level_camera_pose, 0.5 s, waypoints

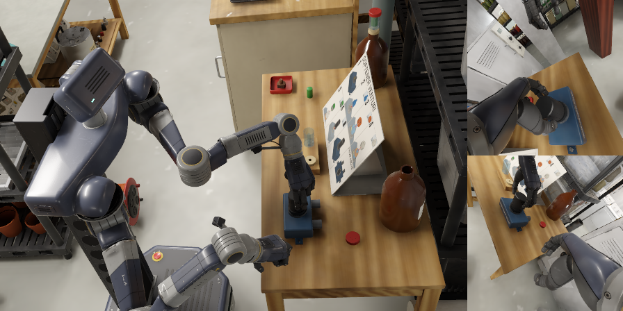R -62 1280 768, 0 100 -1, 83 0 55, 49, tips 15 14 124, 24 79 125, 6 79 125, -10 40 66, -22 39 60. L 23 1341 1028, 0 100 0, -25 0 97, 59, tips 15 -10 125, 24 -84 126, 6 -83 125, -10 -40 65, -22 -39 58. Base. Camera 1462, -9 74 67, 99 13 0
R485820442500600499583500555049t500500500i500500500m500500500r500500500l500500500 L506835507500600500475500597059t500500500i500500500m500500500r500500500l500500500 B500500500

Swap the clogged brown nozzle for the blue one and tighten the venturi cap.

R484820442500600500584500555049i501500500m500499500r500501499l501501499 L506835507500600500404500528059r500500501l501500501
